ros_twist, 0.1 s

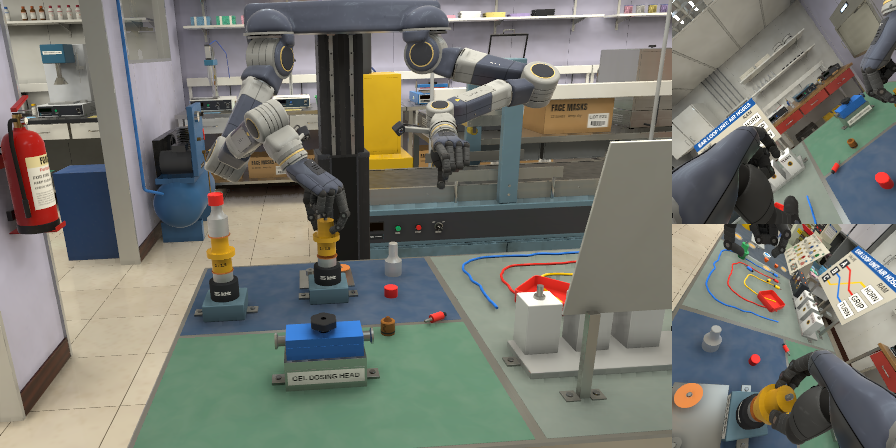R 535 -134 156, 0 0 -100, 54 84 -1, 24, tips 15 27 124, 24 66 125, 6 67 124, -10 43 56, -22 42 51. L 490 126 212, 51 -10 -85, -84 17 -52, 34, tips 15 -13 109, 15 -81 110, 6 -43 74, -10 -40 66, -22 -39 59. Base. Camera 1572 -255 488, -94 13 -30, 14 99 -3

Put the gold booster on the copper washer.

right_twist: {linear: {x: 0.000, y: 0.000, z: 0.000}, angular: {x: 0.02, y: 0.01, z: -1.80}}
right_gripper: {position: 0.009}
right_thumb: {thumb_x: 0.000, thumb_y: 0.000, thumb_z: 0.000}
right_index: {index_x: 0.000, index_y: 0.000, index_z: 0.000}
right_middle: {middle_x: 0.000, middle_y: 0.000, middle_z: 0.000}
right_ring: {ring_x: 0.000, ring_y: 0.000, ring_z: 0.000}
right_little: {little_x: 0.000, little_y: 0.000, little_z: 0.000}
left_twist: {linear: {x: 0.002, y: 0.003, z: -0.001}, angular: {x: 0.00, y: 0.00, z: 0.00}}
left_gripper: {position: 0.035}
left_thumb: {thumb_x: 0.000, thumb_y: 0.000, thumb_z: 0.000}
left_index: {index_x: 0.000, index_y: 0.000, index_z: 0.000}
left_middle: {middle_x: 0.000, middle_y: 0.000, middle_z: 0.000}
left_ring: {ring_x: 0.000, ring_y: 0.000, ring_z: 0.000}
left_little: {little_x: 0.000, little_y: 0.000, little_z: 0.000}
cmd_vel: {linear: {x: 0.000, y: 0.000}, angular: {z: 0.00}}
